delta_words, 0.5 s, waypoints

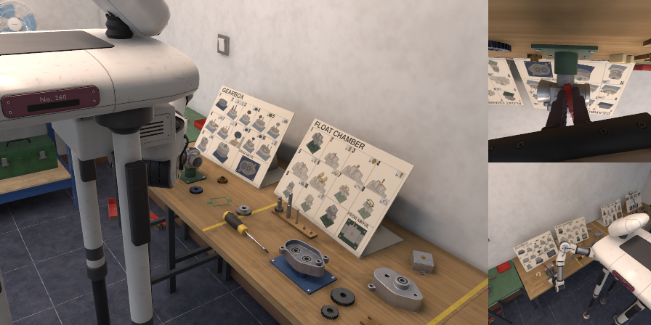R -204 677 1422, 82 23 53, -57 26 78, 11. Base. Camera 753, 2 43 90, 100 -6 0

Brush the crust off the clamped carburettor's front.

R right 16 down 1 near 9 tipaway 0 close 11 B500500500
